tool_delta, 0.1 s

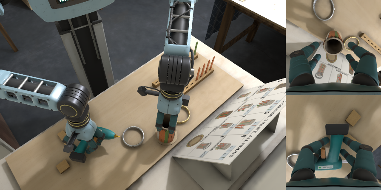R -208 702 295, -9 99 -12, -97 -6 22, 30, tips 18 -17 131, 19 29 131, -19 26 131, -19 -38 131. L 59 626 350, 0 100 0, 26 0 97, 69, tips 19 43 131, 19 -43 131, -19 -42 131, -19 43 131. Base. Camera 777, -2 82 57, 100 3 0

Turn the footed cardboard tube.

R500500499500500500485t501505499i502494499m503492498r501506499 L500500501500500500501t500500500i500500500m500501500r500500500 B500500500
